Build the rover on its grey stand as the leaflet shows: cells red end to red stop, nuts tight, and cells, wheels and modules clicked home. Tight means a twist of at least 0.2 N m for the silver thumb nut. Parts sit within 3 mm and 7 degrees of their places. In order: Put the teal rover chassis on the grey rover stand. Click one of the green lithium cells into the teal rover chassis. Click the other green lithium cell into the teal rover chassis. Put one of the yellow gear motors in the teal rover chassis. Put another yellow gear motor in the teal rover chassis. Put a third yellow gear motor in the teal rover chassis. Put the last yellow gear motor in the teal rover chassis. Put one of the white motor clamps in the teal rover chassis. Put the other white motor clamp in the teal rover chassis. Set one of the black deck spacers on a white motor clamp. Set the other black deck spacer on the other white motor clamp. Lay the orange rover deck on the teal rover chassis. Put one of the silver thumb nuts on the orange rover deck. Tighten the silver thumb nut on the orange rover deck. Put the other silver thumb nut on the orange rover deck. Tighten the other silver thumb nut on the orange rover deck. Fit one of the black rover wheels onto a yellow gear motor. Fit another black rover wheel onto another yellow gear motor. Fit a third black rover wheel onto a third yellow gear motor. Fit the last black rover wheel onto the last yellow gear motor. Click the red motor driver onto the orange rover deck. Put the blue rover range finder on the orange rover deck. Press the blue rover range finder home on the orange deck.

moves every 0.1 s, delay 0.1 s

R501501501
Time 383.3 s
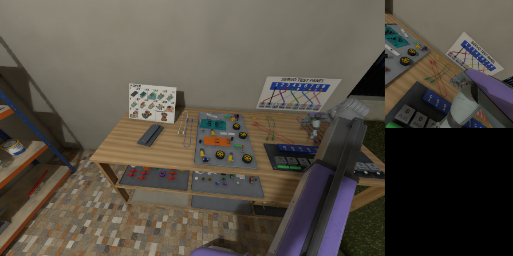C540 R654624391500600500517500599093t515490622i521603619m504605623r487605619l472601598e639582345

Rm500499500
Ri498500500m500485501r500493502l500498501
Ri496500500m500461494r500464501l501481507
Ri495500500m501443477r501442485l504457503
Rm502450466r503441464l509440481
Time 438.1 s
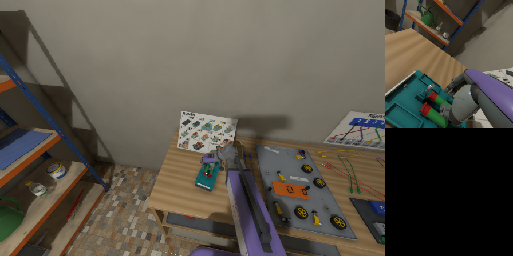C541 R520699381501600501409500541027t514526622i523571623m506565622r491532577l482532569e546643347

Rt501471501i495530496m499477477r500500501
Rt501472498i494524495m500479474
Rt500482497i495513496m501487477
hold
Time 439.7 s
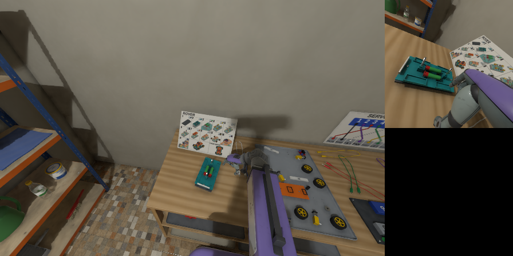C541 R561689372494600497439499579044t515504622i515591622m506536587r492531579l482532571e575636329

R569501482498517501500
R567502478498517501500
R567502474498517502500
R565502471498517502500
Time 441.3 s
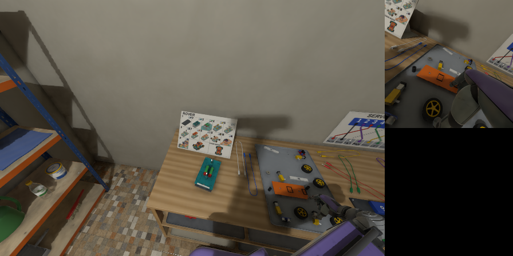C541 R653695314477597510537499593049t515501622i515594621m506536587r492531579l482532571e634642273

R527519486500511501500
R513518493500507500500
R504513497500504500500
R500506499
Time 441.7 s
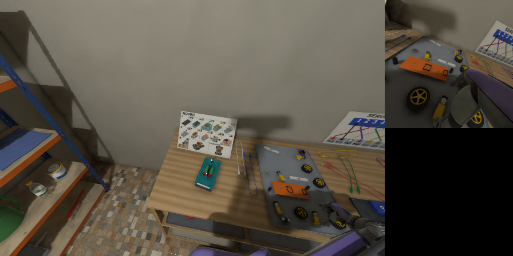C541 R660701311477596513547499588049t515501622i515594621m506536587r492531579l482532571e638648270

hold
hold
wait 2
R500511499
R500522499
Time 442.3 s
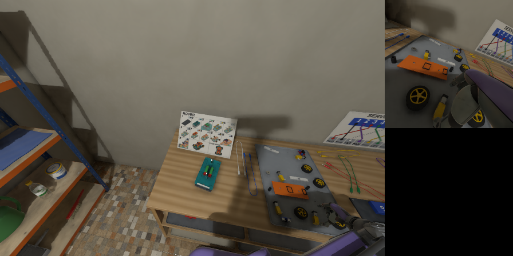C541 R660702311477597513547499588049t515501622i515594621m506536587r492531579l482532571e638649270

R500526499
R500522499
R500513499
R500505499
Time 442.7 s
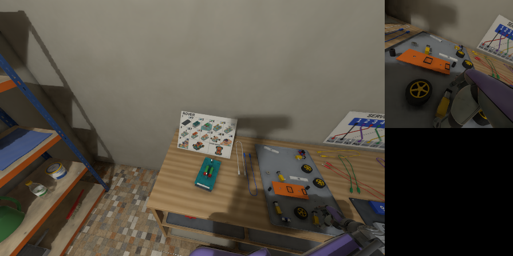C541 R660712311477596513547499588049t515501622i515594621m506536587r492531579l482532571e639657270

hold
Rt500502499i500498500
Rt500505500i500495501
Rt500508500i500492501
Rt500510500i500492501
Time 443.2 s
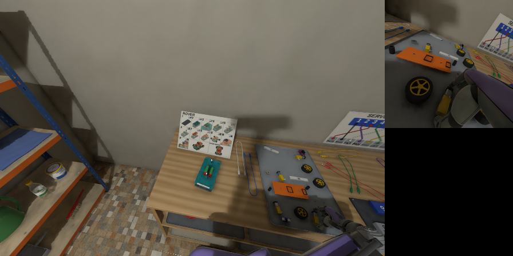C541 R660712311477597513547499588042t515506622i515589622m506536587r492531579l482532571e639657270

Rt500509500i500492501
Rt500501500i500491500r500500499
Rt500505500i500483500m500499497r500499497l501500498
R499500499t501515499i502477499m501498496r500499496l501499496
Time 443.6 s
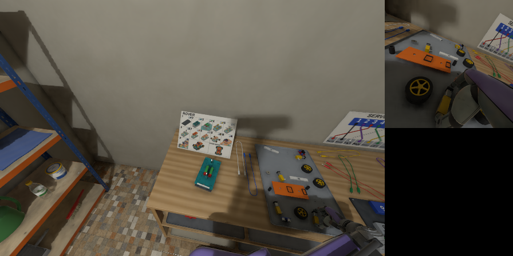C541 R660712311477597513547499588038t515506622i515582623m506536586r492531578l482532570e639657270

Rt502521498i502479499m501498496r500499496l502499496
Rt502525497i502479498m500498496r500499496l502499496
Rm500498496r500499496l502500496
Rt501521498m500499496r500499496l501499496
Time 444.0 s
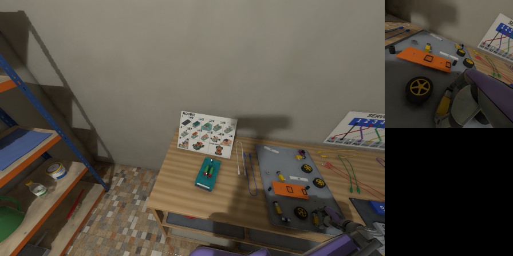C541 R660712311477597513547499588035t516507622i515581623m507533580r492530573l483531564e639657270

Rt500521497m500499496r500499496l501499496
Rm500499496r500499496l500500496
R500494499i502478498m500499496r500499496
R500482499m500499496r500499496
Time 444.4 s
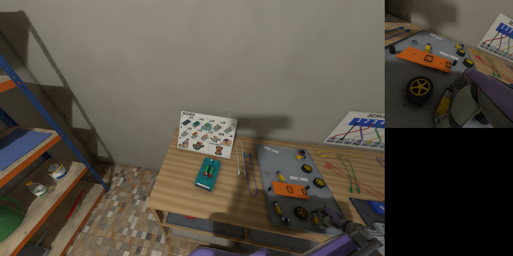C541 R660712311477597513547499588034t515507622i515581623m507532575r492529569l483530559e639656270

R499470499t501521497m500500496r500500496l500501498
R499463499
R499462499
R499466499500501500500m500501498r500500497
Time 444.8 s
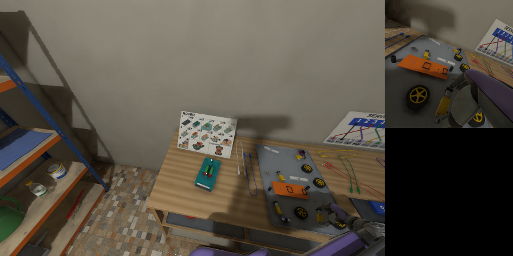C541 R660698310478597513547499588034t515507622i516581623m507532572r492529566l483531557e638645270

R500474499
R500482499500500500500
R500489499
hold
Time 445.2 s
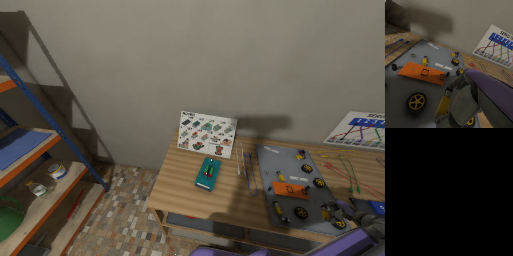C541 R660690310478597513548499588035t515507622i516581623m507533570r492528564l483531557e637638270

hold
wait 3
R499500500
hold
R499500499
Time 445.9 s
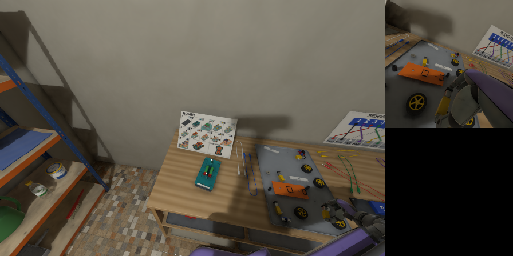C541 R660690310478597513548499588035t515507622i516581623m507533570r492528564l483531557e637638270

hold
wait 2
B500498500
B499493500
B499486500
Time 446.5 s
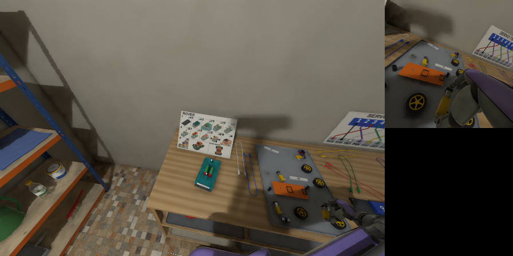C541 R661690310478597513548499588035t515507622i516581623m507533570r492528564l483531557e638638270

B498478500
B497470500
B497463500
B497457500
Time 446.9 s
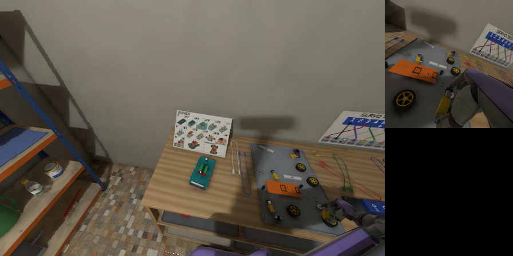C541 R669693311478597512546499589035t515507622i516581623m507533570r492528564l483531557e647641270

B496451500
B495445500
B495441500
B495437500
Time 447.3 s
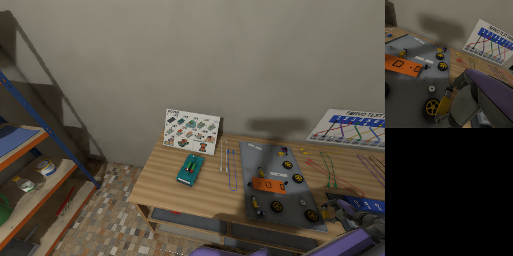C541 R672693311478597512546499589035t515507622i516581623m507533570r492528564l483531557e650641270

Rt502521497 B495435500
B495432500
B495430500
B495431500
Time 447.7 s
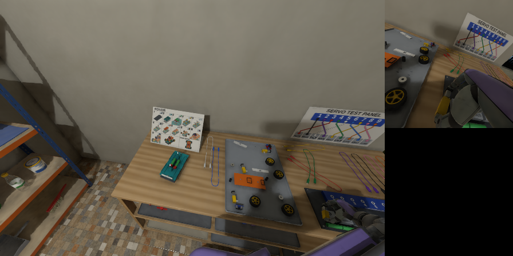C540 R673690315477597512545499589035t516507622i516581623m507533570r492528564l483531557e651638274

B494430500
B494431500
B494434500
B494436501
